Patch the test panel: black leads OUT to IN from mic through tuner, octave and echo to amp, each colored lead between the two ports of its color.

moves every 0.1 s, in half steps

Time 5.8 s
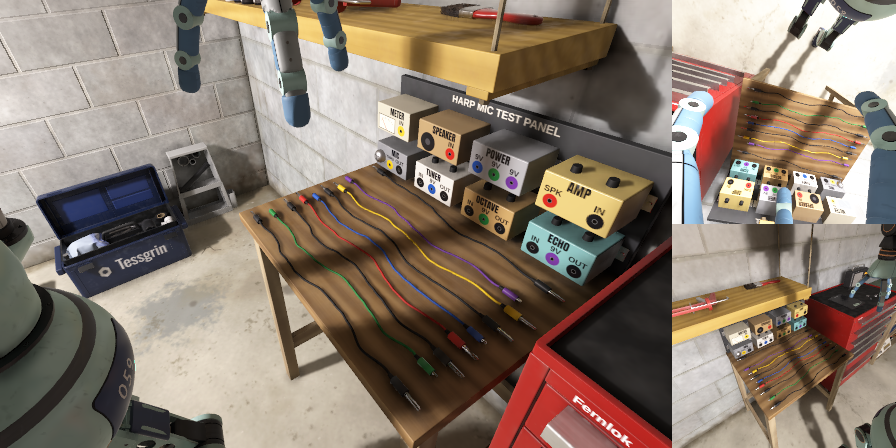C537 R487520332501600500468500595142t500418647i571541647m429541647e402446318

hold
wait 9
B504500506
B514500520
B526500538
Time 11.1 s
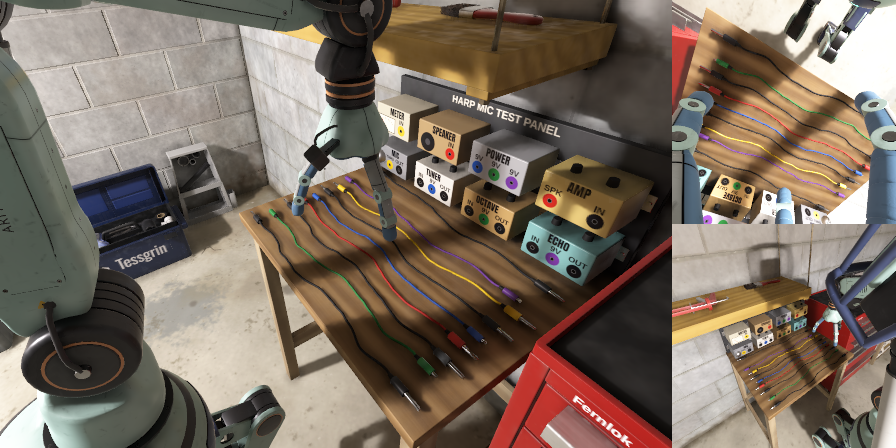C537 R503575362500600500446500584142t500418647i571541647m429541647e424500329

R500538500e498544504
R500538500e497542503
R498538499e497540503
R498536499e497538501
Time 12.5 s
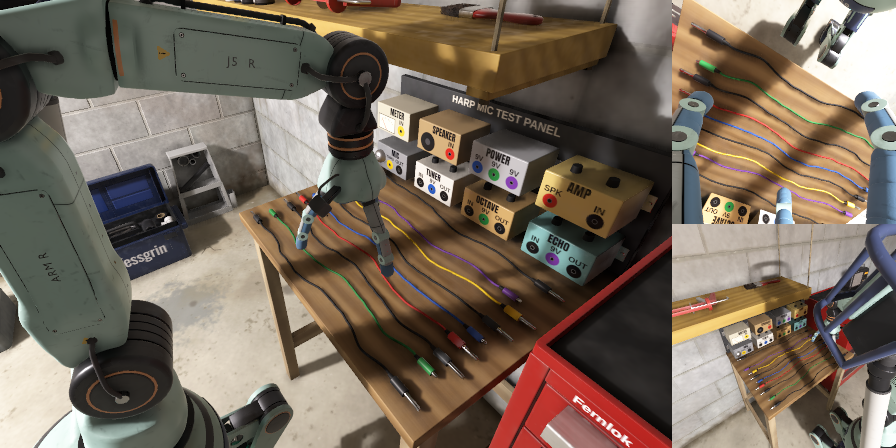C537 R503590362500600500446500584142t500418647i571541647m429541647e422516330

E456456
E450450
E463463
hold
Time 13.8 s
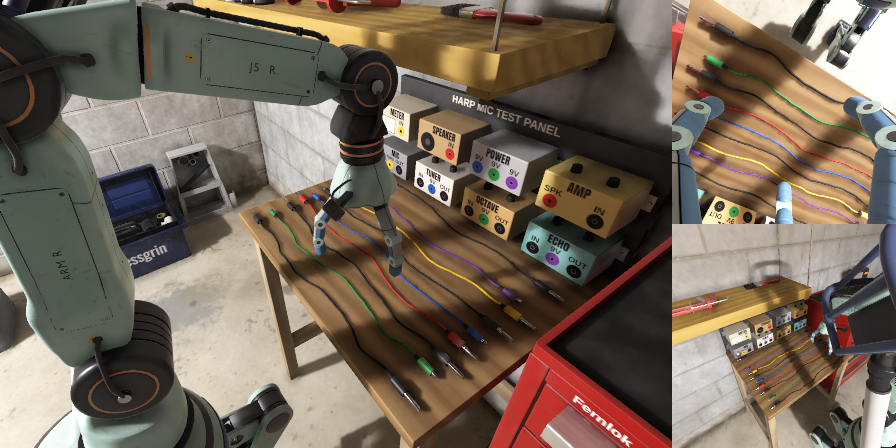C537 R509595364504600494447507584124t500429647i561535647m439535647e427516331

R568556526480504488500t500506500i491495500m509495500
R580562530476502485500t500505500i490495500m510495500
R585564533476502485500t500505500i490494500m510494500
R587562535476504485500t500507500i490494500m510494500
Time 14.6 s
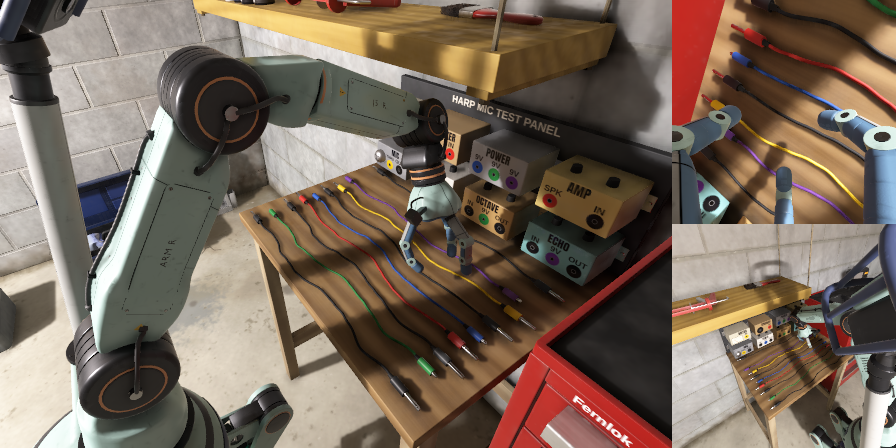C537 R546618378520590463455543579077t500446647i537521645m463521645e464532353

R594516541489500492500t500509500i489494487m511494487
R594510541491500492500t500510498i490494489m510494489
R585508537493500493500t500512493i490495493m510495493
R570506530493500495500t500512489i491495497m509495497
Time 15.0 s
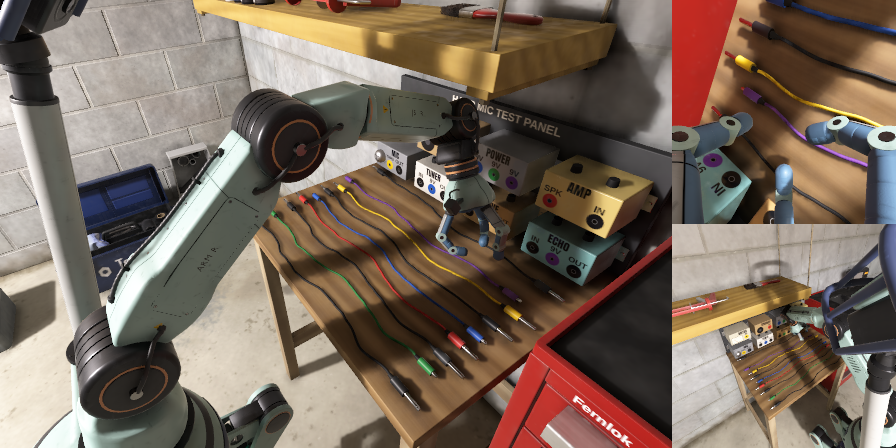C537 R565620387524587457458550576049t500460643i525515633m475514633e479547364

R549502522t500512488i490494499m510494499
R532502514498500498500t500511492i496497500m504497500
R515500507498500498500t500508496i496497500m504498500
R506500503t500506499m502499500
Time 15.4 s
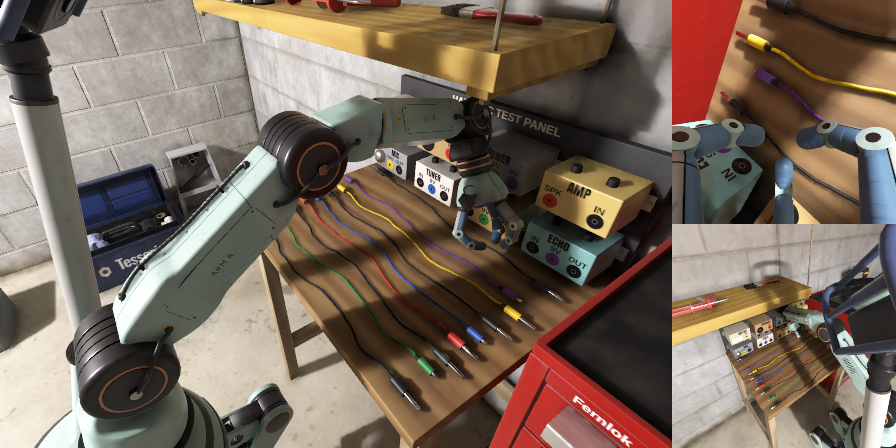C537 R571620389525586455458551575030t500473633i518510633m482510633e485557368

Rt500505500i498499500
Rt500505500
Rt500503500
Rt500505498i494497497m506497497
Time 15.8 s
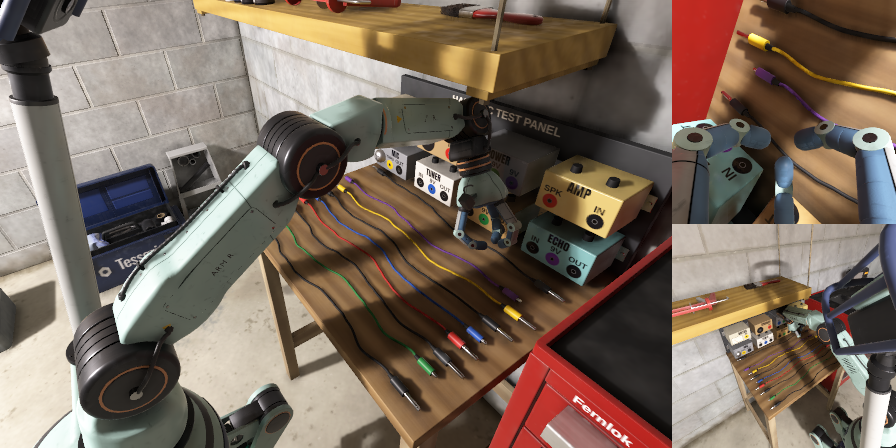C537 R571620389525586455459552575024t500478633i517509632m483510632e485557368

Rt500504500i499500500m501500500
Rt500505498i494497497m506496497
Rt500501501i503501502m498501502
hold
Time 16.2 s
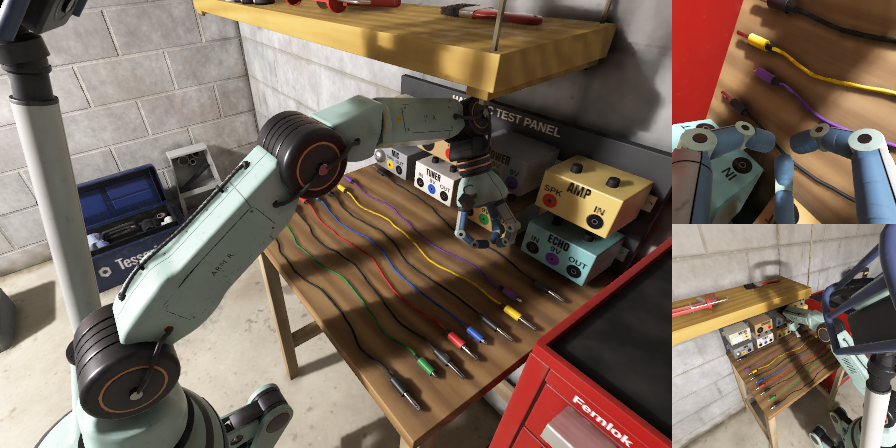C537 R571620389525586455459552575017t500482632i514508631m487508631e485557368

Rm496502502
R500502498
R510504490500496500500i500501500
R522506480500488500500
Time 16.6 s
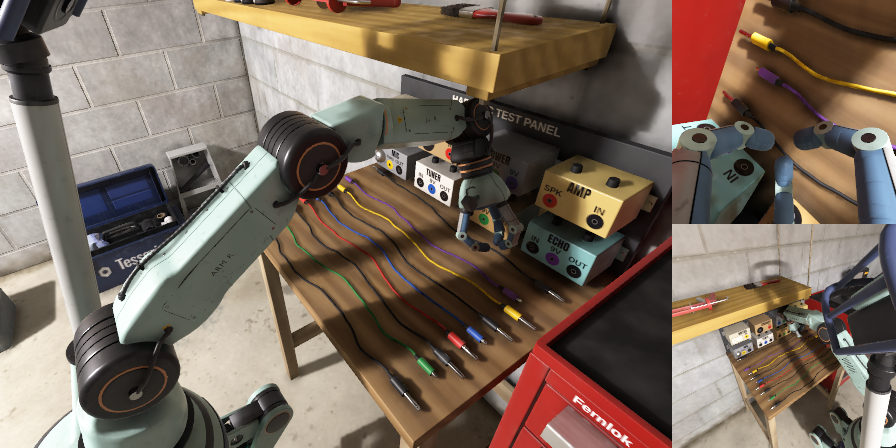C537 R573621388526586455457552574022t500481633i516509633m483509633e485557368

R537510464502480500500
R550514451502472500500
R555520446500472500500
R550522451500474498500
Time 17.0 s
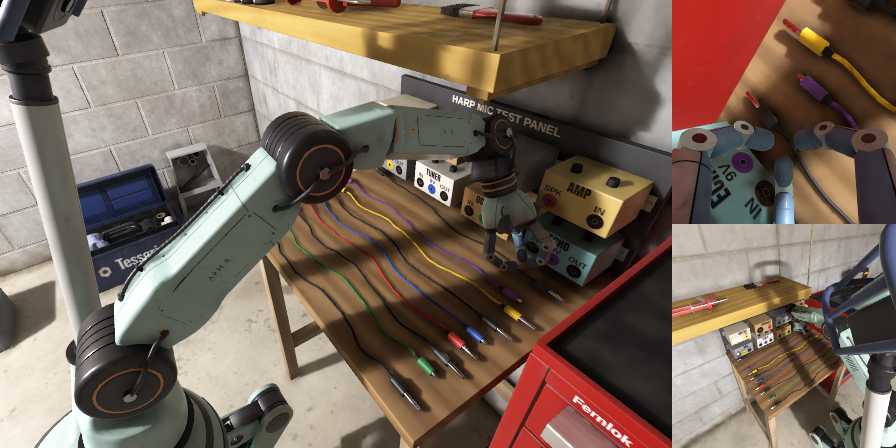C537 R584625378534586462443551564022t500481633i516510633m483509633e487555362

R538526463500482498500
R525526476500490498500
R514526489
R505522495
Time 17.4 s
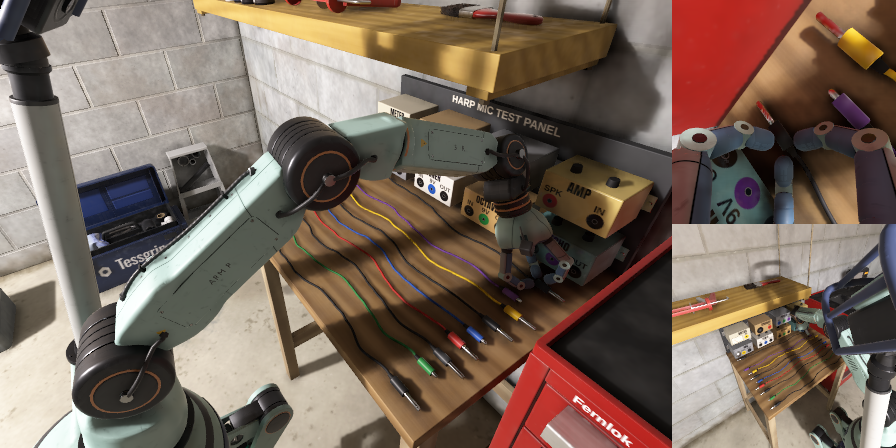C537 R589630373537586464439551561022t500481633i516510633m483509633e490556359

R500516498
R500510500
hold
Ri501501501
hold
Rm500502501
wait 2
R500506500i497499501m504499501
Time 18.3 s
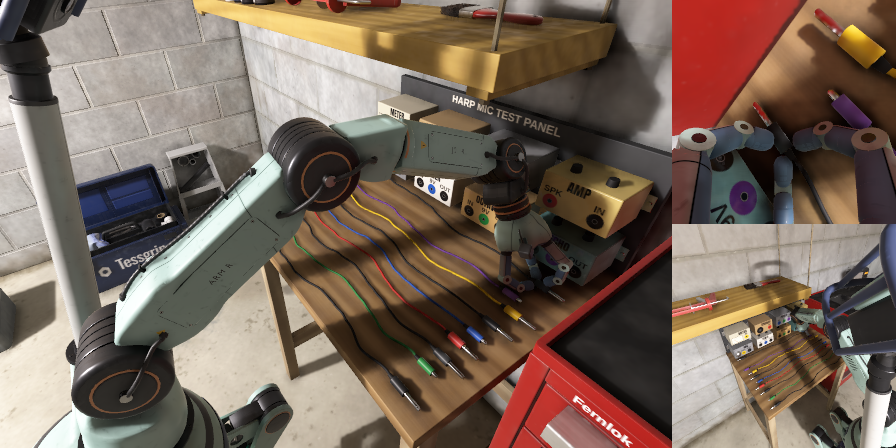C537 R589631373537586464439552561021t500481633i516509632m483509632e490556359

Rm504499500
Ri496498500m505498500
Ri496498500m505498500
Ri495498500m500501500
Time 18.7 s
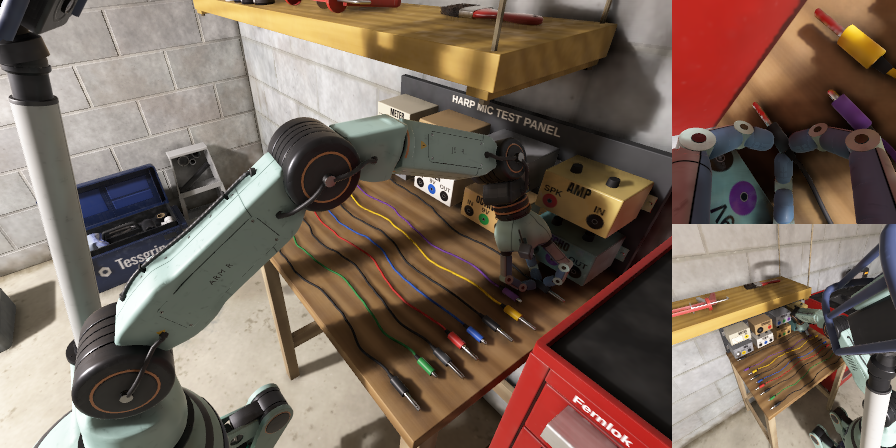C537 R589631373537586464439552561015t500481632i512507633m488507633e490556359

Ri496498500m499501500
Rt500502499i498499498m503499498
Rt500504498i496498496m507497496
Rm507497497
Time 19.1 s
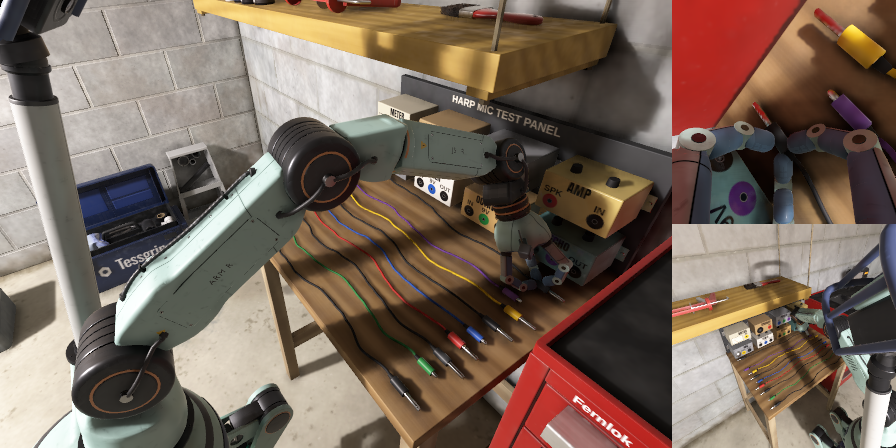C537 R589631373537586464439552560013t500482631i511506632m488506632e490556359

R500502500
R500496500
R500484500
R496470497t500502500i495498497m505498497
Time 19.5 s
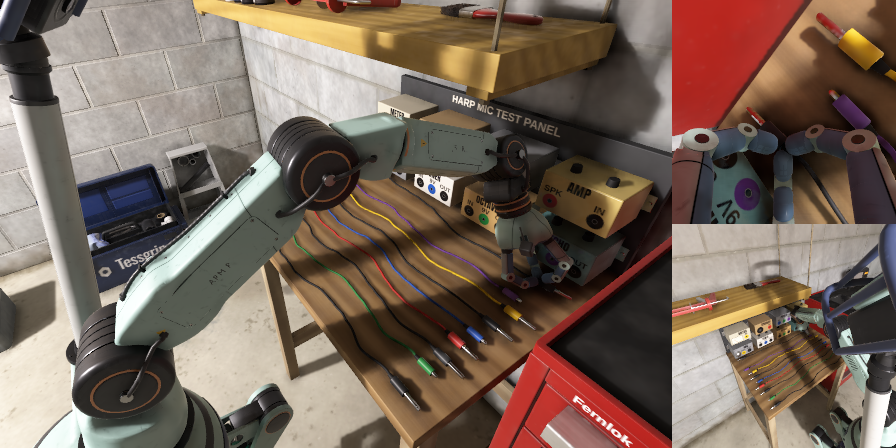C537 R589629373537586464439552561008t500485630i510505631m491505631e490556359

R485456491t500502500i495498498m505498497
R473444483t500501500i496499498m504499498
R455442471500498502500t500502500i495498498m505498498
R439442460498494502500i494497497m506498497
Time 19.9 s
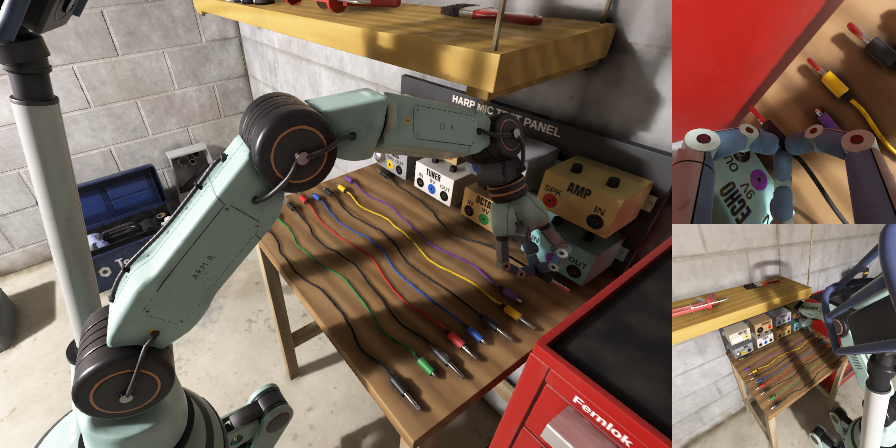C537 R581617368537586465438552559007t500486630i509504632m491504632e483546356

R424442453498486502500t500503499i493497496m507497496
R412444448496478501500t500503499i492496495m508497495
R404446447494468501500
R402448448491460502500m509497495
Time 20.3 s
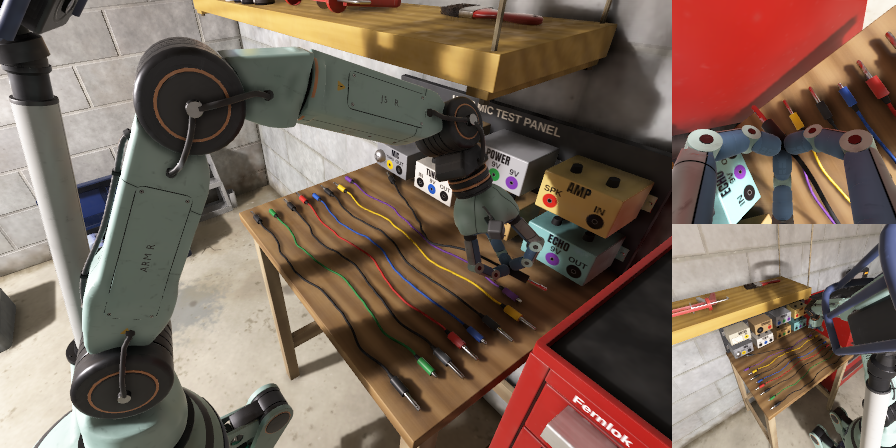C537 R562605357545584470428554544005t500488630i509504632m491503632e461528346

R400450446489456502500t500503499i491496494m510496494
R399450446488456500500t500503499i490496493m510496493
R398450450486456499500
R405454455484456499500t500502500m510497493
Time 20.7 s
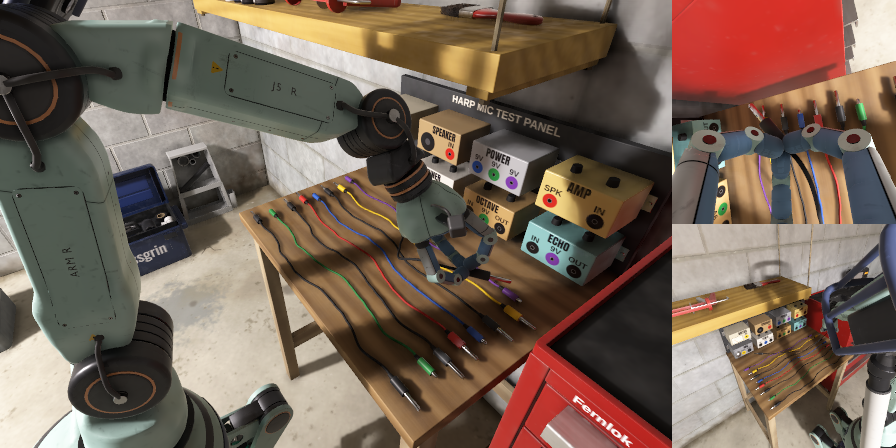C537 R540594346555581479419558511002t500491629i509502632m491502632e431517334

R423466477484458497500i489497493m511497493
R444480503486462497500
R472502539486466499500i490497494m510498494
R496518571488470500500t500500501i491498495m509498495
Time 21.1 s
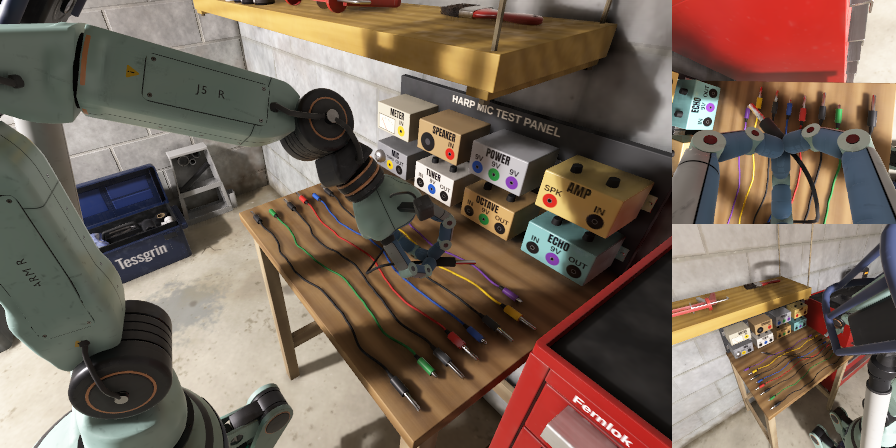C537 R530591350562577486422560482002t500491629i509502633m491502633e415516327

R515532592488472500500
R523538602488474498500
R525540611491472496500t500502500i490497494m510497494
R527540611491472496500t500503499i489497492m511497492
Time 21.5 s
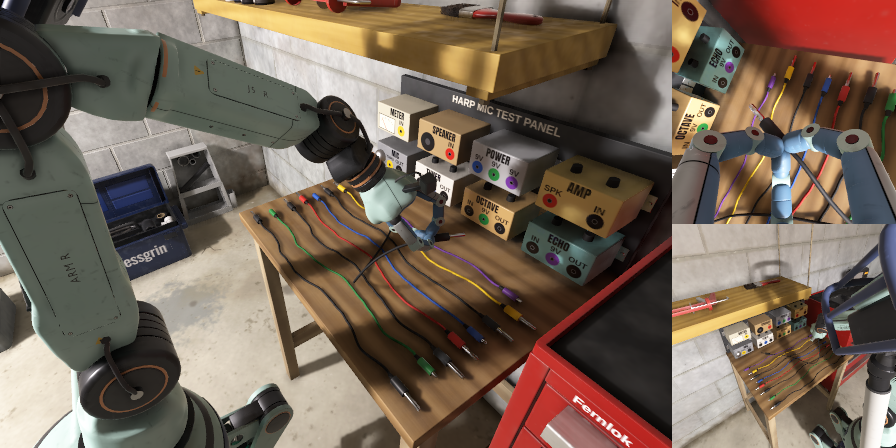C537 R535599373565575493429558461002t500491630i509502633m491502633e429516329

R526542609489472496500i488496492m512497492
R526542607487470495500
R525544603487468495500m512496492
R524550596485466493500t500503499
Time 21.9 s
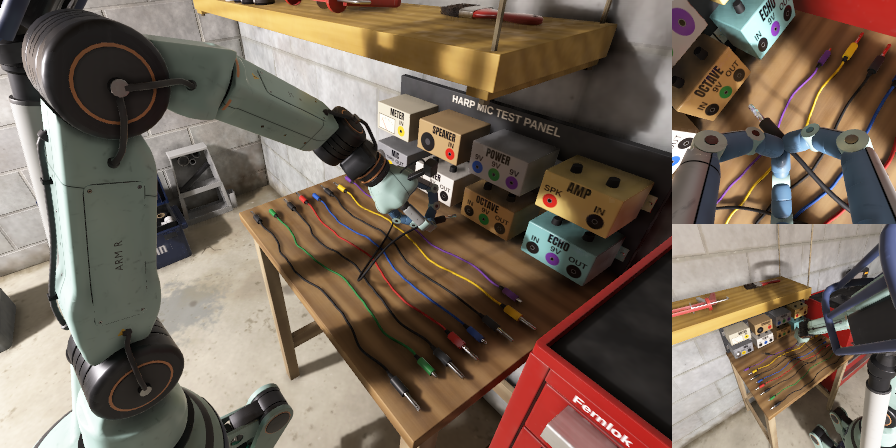C537 R541609396569573500442555440002t500491630i509502633m491502633e443520340

R524554584485468493500
R527552570489474494500
R534548554493484497500
R539542540496492497500
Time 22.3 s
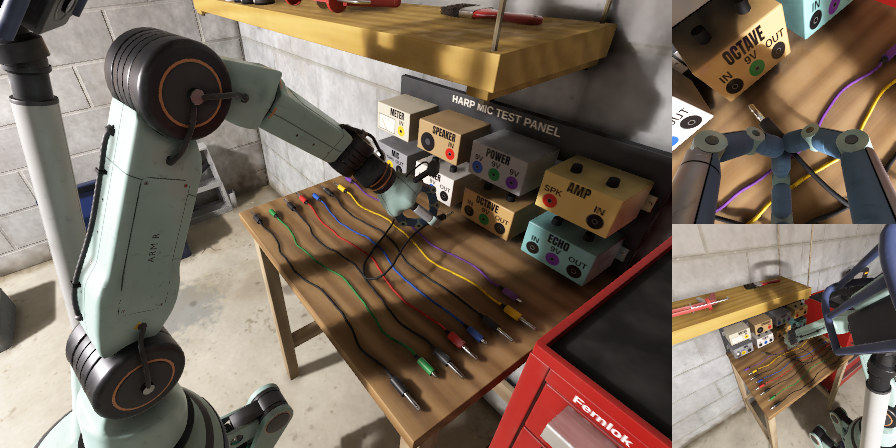C537 R547620411571570505454551427001t500491630i509502633m491502634e454526352

R537534530
R532526523
R526518515t500501500i490497494m510498494
R517512507
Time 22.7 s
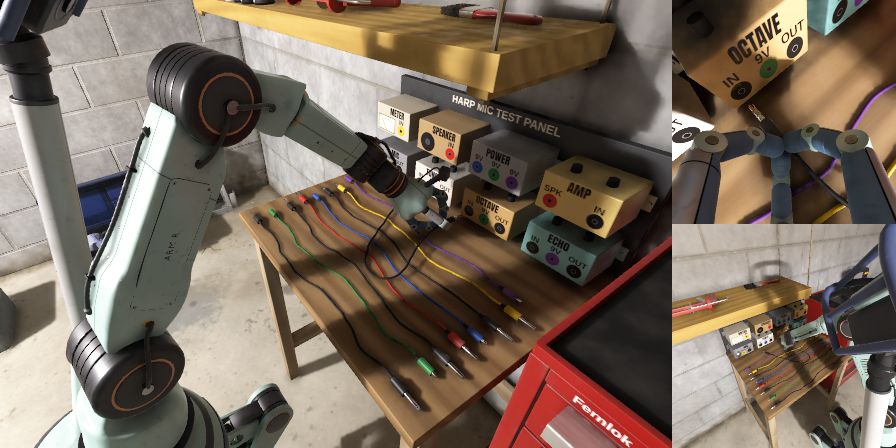C537 R553625415571570505455551427002t500491630i509502634m491502634e460532359

R507504503
R502500500t500502499
hold
hold
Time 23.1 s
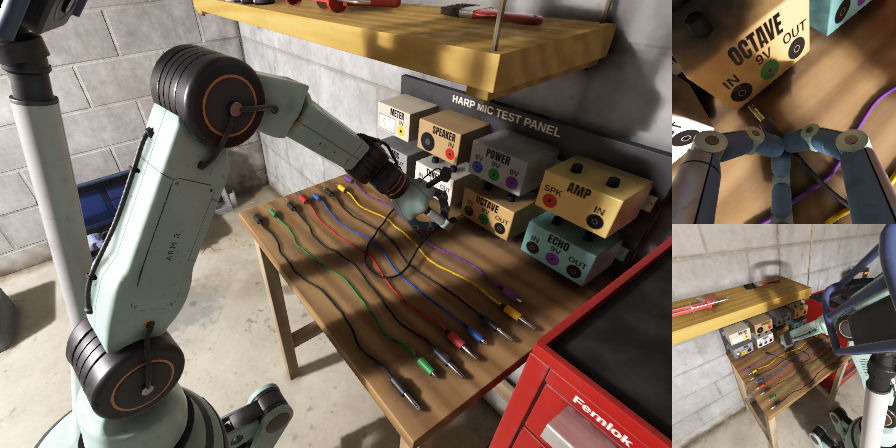C537 R554625415571570505455551427002t500491630i509502634m491502634e461532359

hold
R504496501503500496500
R507494503505502495500
R509494506503504494500
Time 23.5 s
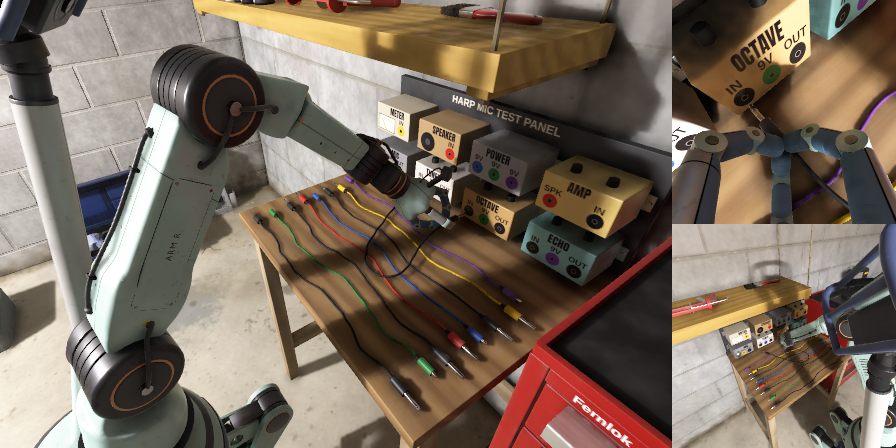C537 R555624416573568506456554428001t500491630i509502634m491502634e461532359

R513496509503504496500
R513498509
R513500507500500498500
R515500509
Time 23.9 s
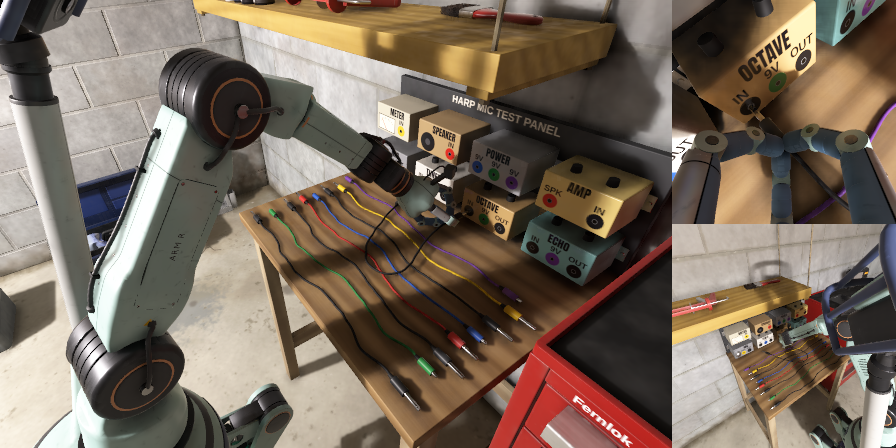C537 R558624418574567506456555429001t500491630i509502634m491502634e462534361

R515500509
R514500511
R516500511
R518500512t500502499i489496493m511496493
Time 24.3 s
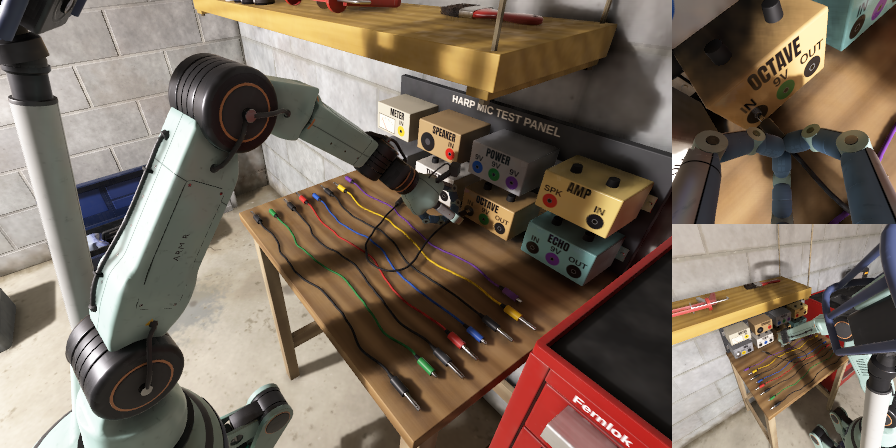C537 R561624420574567505456555429001t500492630i508503634m491503634e464535362

R518500512t500503499i488495492m512496492
R520500514t500503498i487494491m513495490
R523502517
R522504514
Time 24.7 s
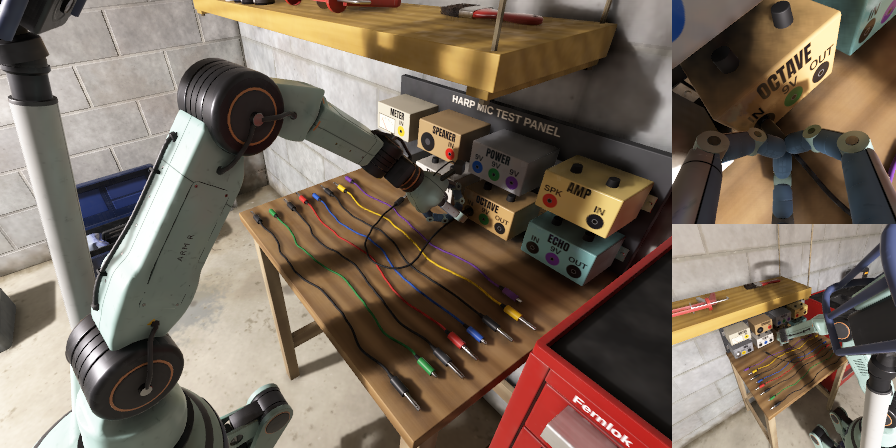C537 R564624421574567505456555429001t500493630i508504634m491504634e466537364

R516500511
R515502509t500502499m514494491
Rm514493491
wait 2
R506502503
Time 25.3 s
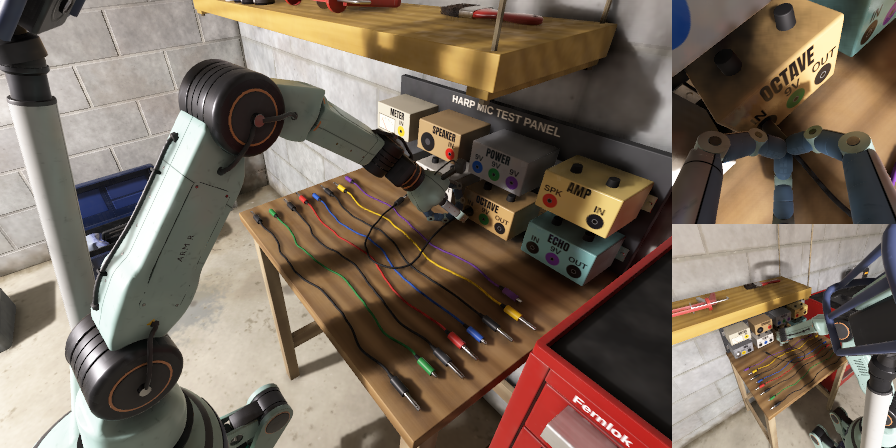C537 R564623422575566505456555429001t500494630i508505633m490505634e466538364

R500502500
R496502497t500498500i493496494m509496493
R493502495t500493502i501502498m500502497
R491500494t500489503i508506499m493507499
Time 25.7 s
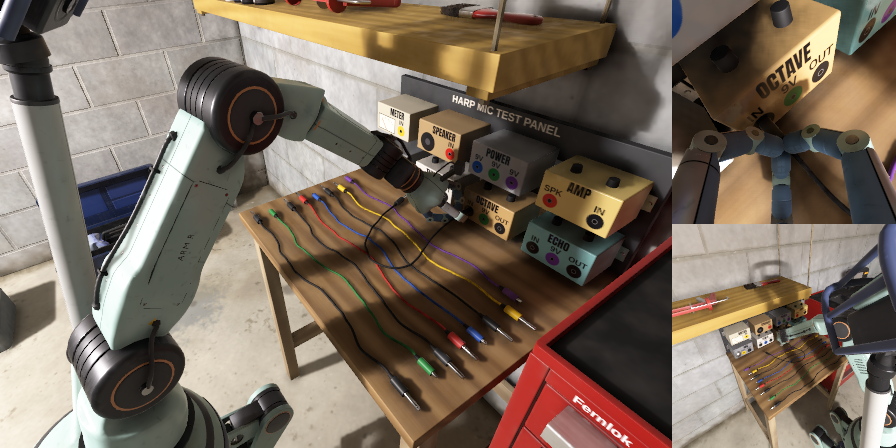C537 R563624421575566506456555429004t500489631i509503632m491503632e466537363

R491500494i509508499m492508499
R493498497t500494501i509507500
R492496500t500496500m495503500
R486490499t500495500i504502501m496503501
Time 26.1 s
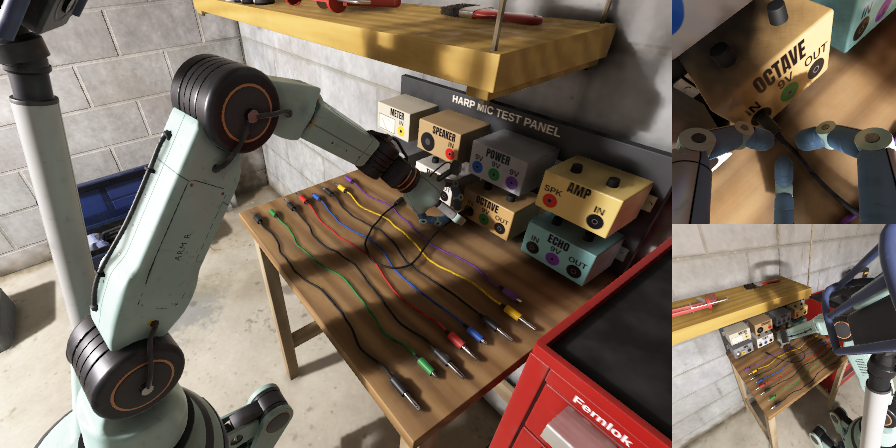C537 R561623420575566506456555429024t500480633i518511632m483510632e464536363

R478484496t500495500i504502501m496503501
R467478490t500487502i513507505m486508505
R460472484t500484509i519511513m481511513
R453466479t500481513i517510513m482510513
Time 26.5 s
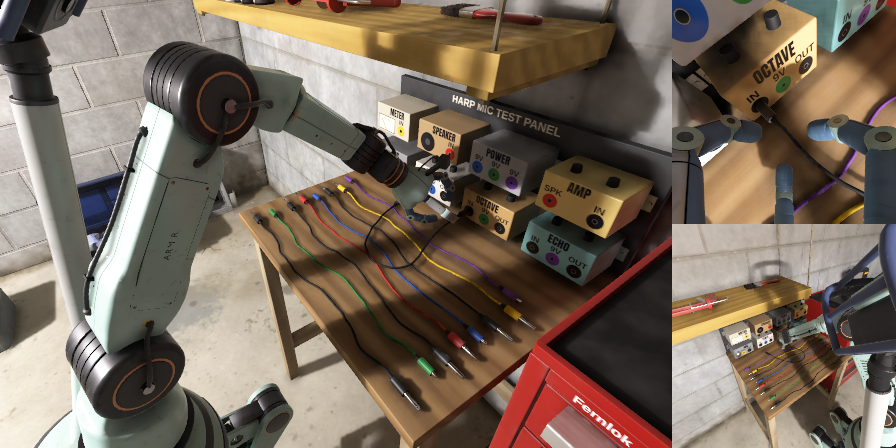C537 R553618418575566506456556429056t500466638i532519641m468519641e460531359

R448462476
R450464476506506503500i504502503
R457470479515514505500
R466480487529524508500
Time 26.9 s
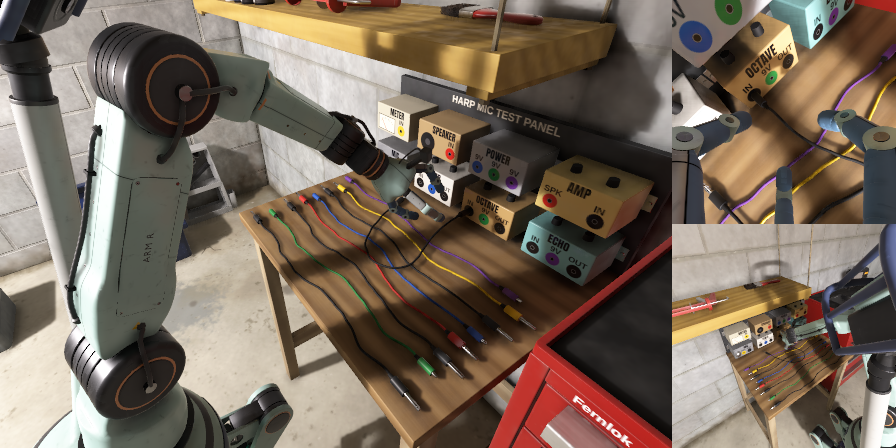C537 R543610413574567506450560438074t500456646i539523647m461523647e451525351

R474490497541532510500t500484500i495497495m505497495
R480498506552544514500t500496501i490494488m510494488
R485506513560552516500t500508495i489494487m511494487
R489508516562556518500t500511497i490495491m510494491
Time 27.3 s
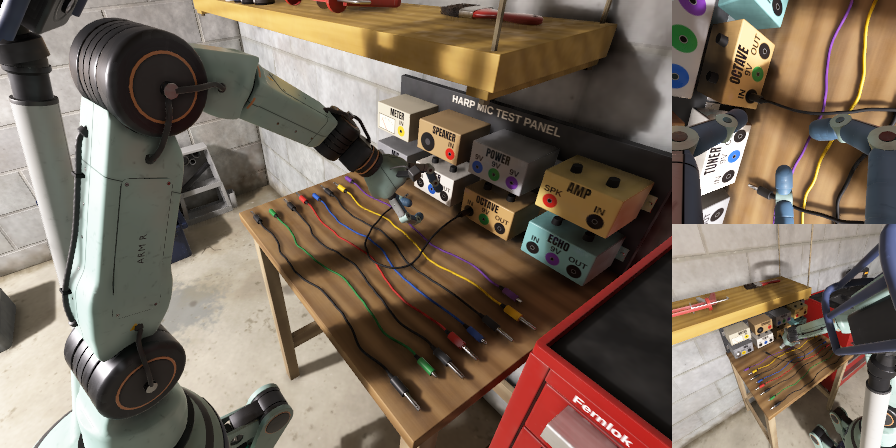C537 R539611415569572511430570487057t500456645i529516635m471517635e449523348

R489508516561556520500t500510494i491495496m509495496
R491508515561558520500t500509492i491495498m509495498
R491508513561560520500t500512489i495497499m506497499
R491506513559560522500t500511492i495497500m505497499
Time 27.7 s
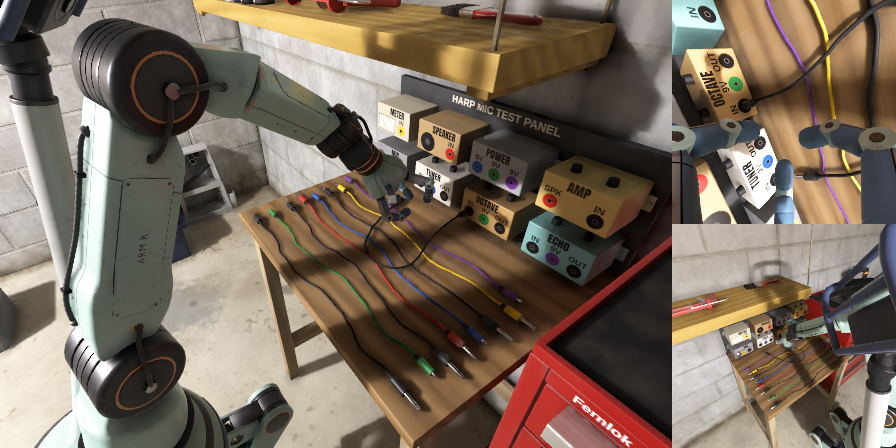C537 R536612418563576516428550549036t500469635i520512632m480512633e449523348

R491506513557560523500t500508496i496498500m504497500
R491508513556560525500t500506499m503498500
R492508511554562525500t500505500
R492506511554562527500t500507500i499499500
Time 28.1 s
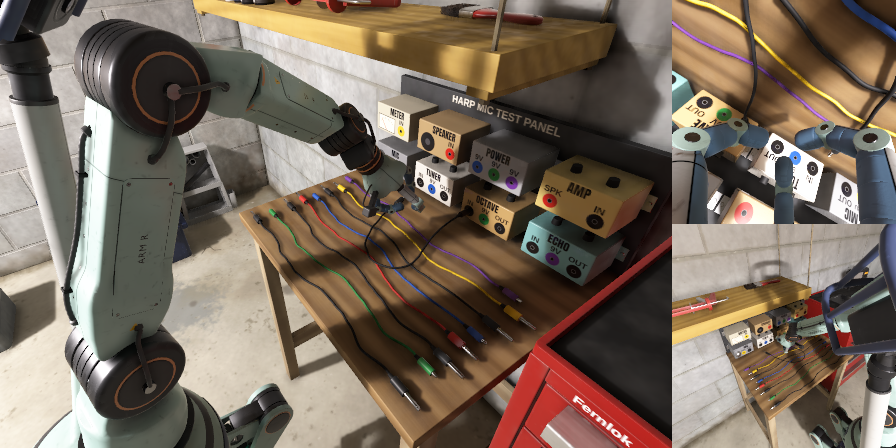C537 R534614421557580521457507590025t500477633i517510633m483510633e450524348

R489506512554564529500t500503499i498498499m502499499
R491506513552564528500t500503500i500499500m501500500
R491506513549564530500t500501499i497498498m503498498
R491506513547564532500t500499500i500501500m499500500
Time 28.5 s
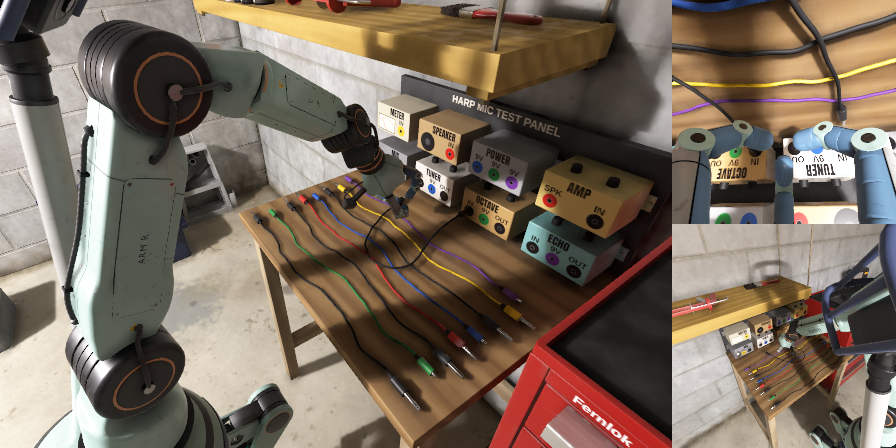C537 R532615424550583527507466594020t500480632i515508632m485509632e450524348

R489508512547564532500t500501500
R489508514545566533500i502501501
R491508515544566535500
R491508515544566535500
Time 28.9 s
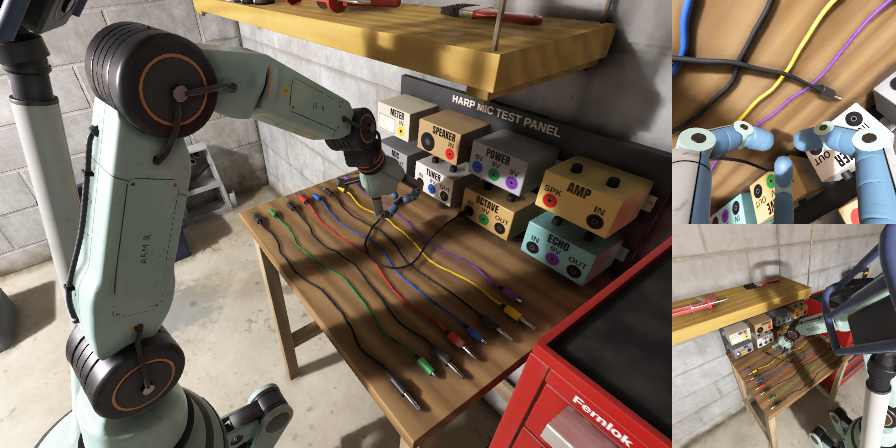C537 R530617427543585532559447561022t500481632i516509632m483509632e451524349

R489508514542566535500
R489508514539568538500
R489508514537566540500
R491508513532558535500
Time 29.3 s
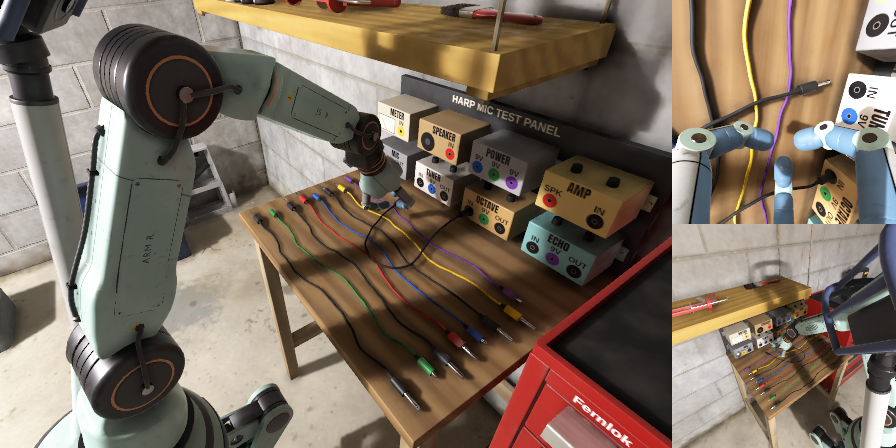C537 R527619430536586537591459507022t500481632i517509632m483509632e452525350

R492506511527550530500
R494504509518536522500
R497504506511522514500
R498502502507510507500
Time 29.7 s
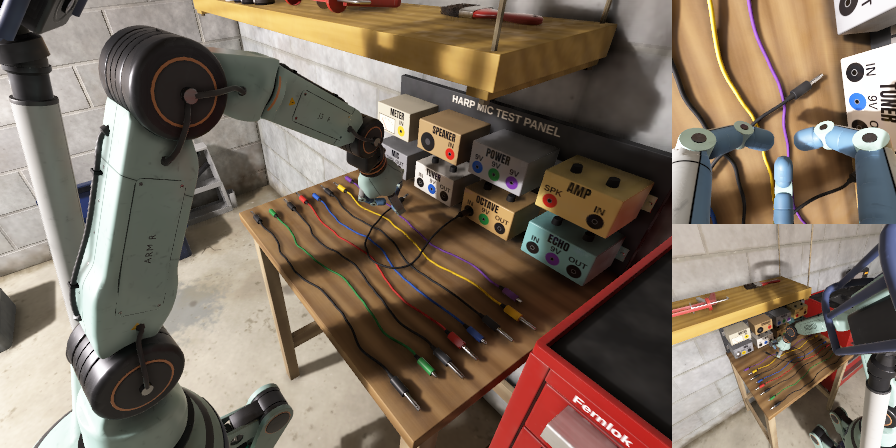C537 R526620432532586540594474480022t500481632i517509632m483509632e453526351

hold
R500500500
hold
R502500502
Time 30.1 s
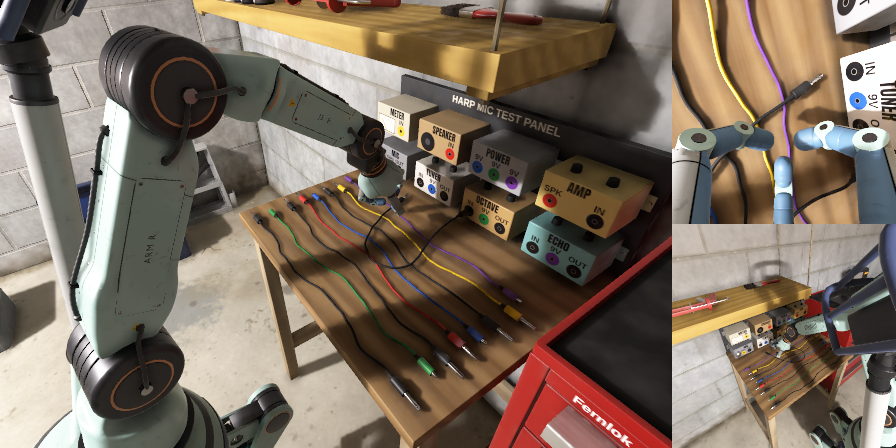C537 R526620432532586540595475479022t500481632i517509632m483509632e453526351

R506502513500502500500
R513506527498504500500
R522512545498506498500
R529516559500508498500
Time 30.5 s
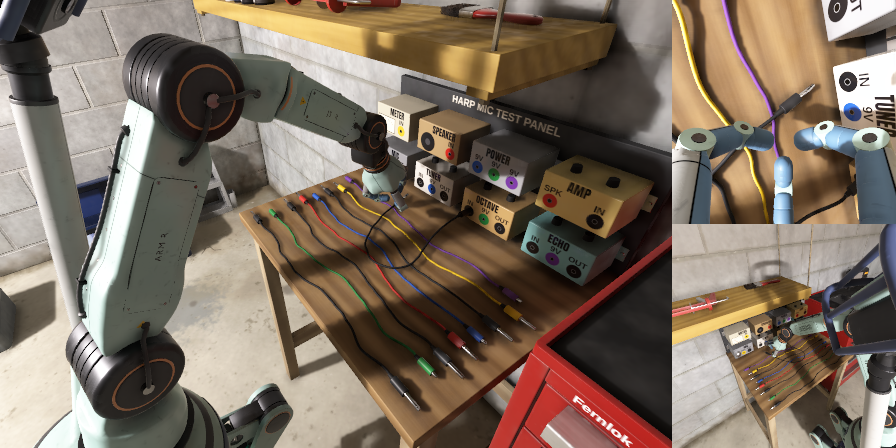C537 R530622439534586539594474476022t500481632i517509632m483509632e457528355

R531518563500508500500
R530522557500508500500
R521524541
R512526525
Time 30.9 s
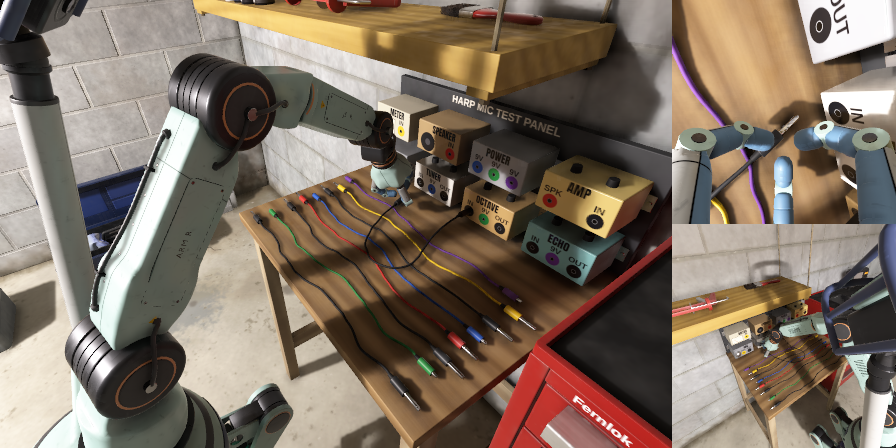C537 R535627450535586537592474472022t500481632i517509632m483509632e463536365

R506524511
R503522505
R502516502
R500510500
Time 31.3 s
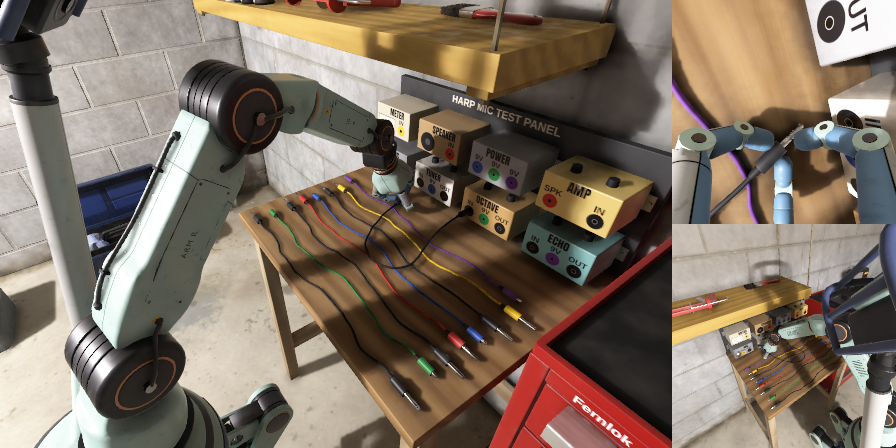C537 R536631451535586537592474472022t500481632i517509632m483509632e465538367

R495506493
R490504488
R487504483t500499501m500500501
R485504481
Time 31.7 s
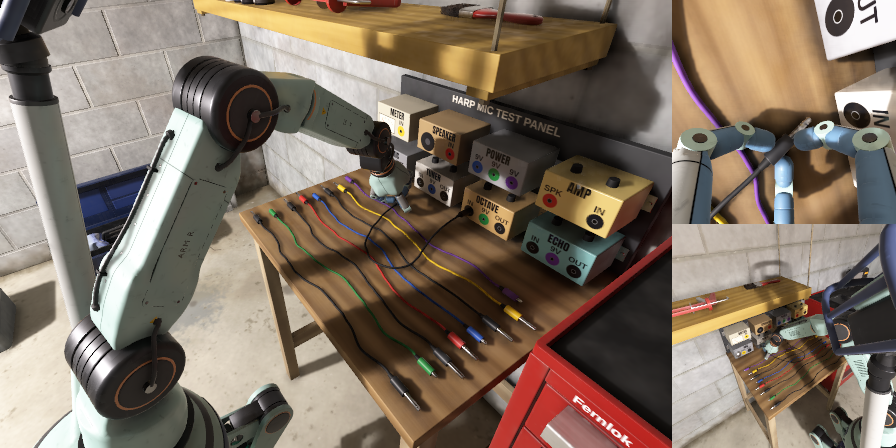C537 R534631449535586537592474472021t500482632i517509632m484509632e464537366

R485504481
R489504486t500498501m499500501
R493504493
Rt500498502m498500501
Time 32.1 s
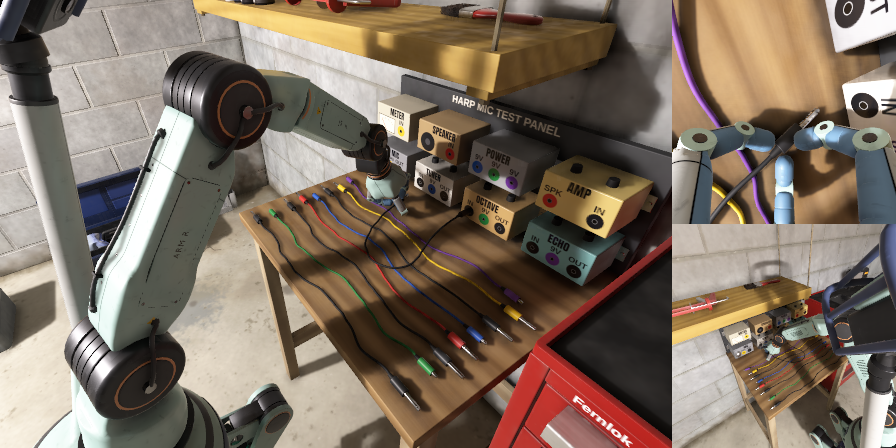C537 R532631447535586537592474472021t500482632i517509632m485510632e462535364

hold
hold
Rt500497502m498500501
Rt500504500i496498500m503497500
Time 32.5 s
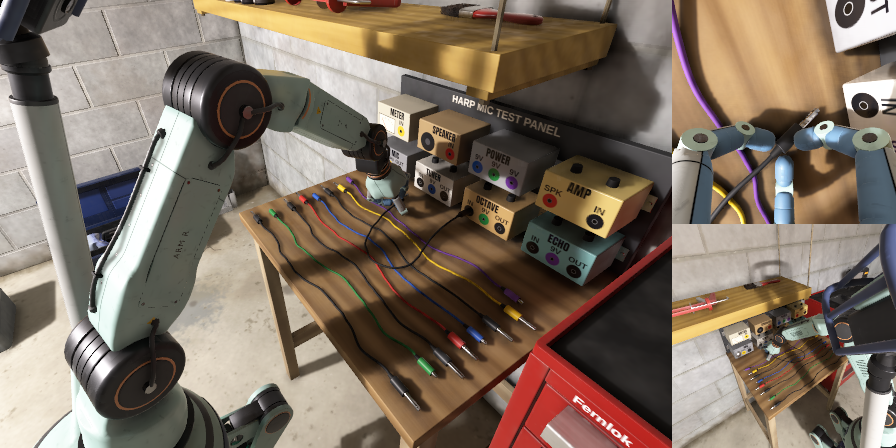C537 R532631447535586537592474472021t500482632i517509632m484510633e462535364

Rm504497500
Rt500505500i496498500
Rt500504500i501501500m505497500
Rt500499500m504498500
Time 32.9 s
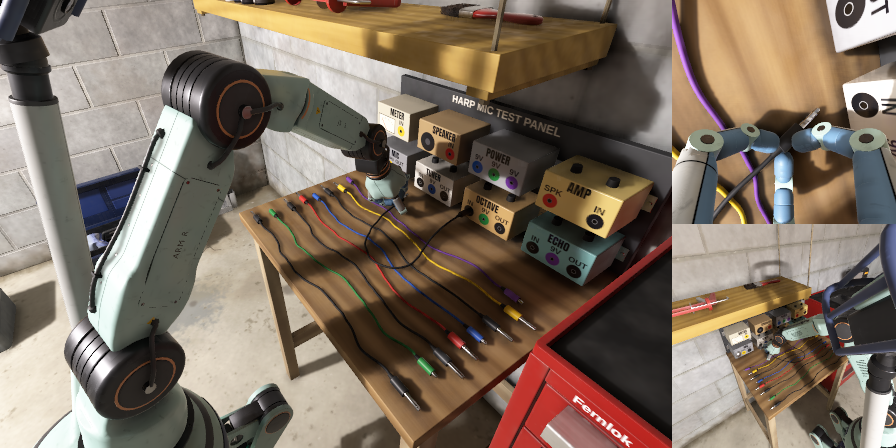C537 R531631446535586537592474472013t500487633i515509632m489506633e462535364

Rm504498500
Rt500501499i497498499m502499498
Rt500504498i494497498m504498496
hold
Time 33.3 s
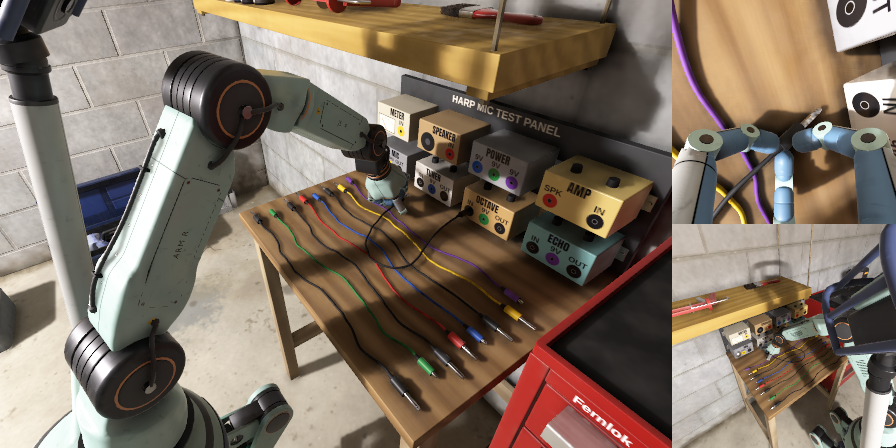C537 R532631446535586537592474472011t500487632i514508631m490506632e462535364

hold
R500502500
R502500500500502500500i498499500
R503494496498504498500
